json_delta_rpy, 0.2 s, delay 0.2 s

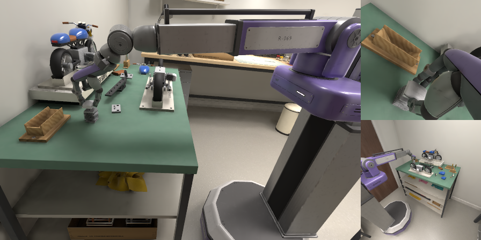R 838 79 930, 1 0 -100, 99 -15 1, 25, tips 15 24 122, 24 63 123, 6 64 123, -8 29 64, -17 30 56. Base. Camera 603 656 1201, -11 -87 -48, -99 7 11

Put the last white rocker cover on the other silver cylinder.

{"arm": {"position": {"x": 0.1, "y": -1.0, "z": -1.8}, "rotation": {"roll": 0.7, "pitch": 0.2, "yaw": 0.5}, "grip": 0.10}}
